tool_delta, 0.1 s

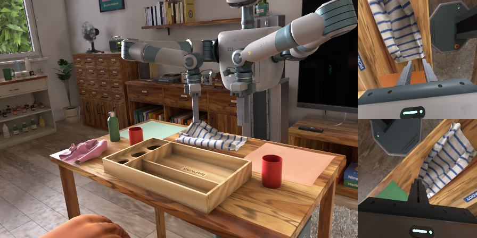R 54 383 1291, 0 100 0, 1 0 -100, 2. L 242 368 1167, 0 100 0, 63 0 77, 35. Base. Camera 460, -2 28 96, 100 6 0

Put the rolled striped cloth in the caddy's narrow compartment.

R504483504501500522501 L500500500 B500500500
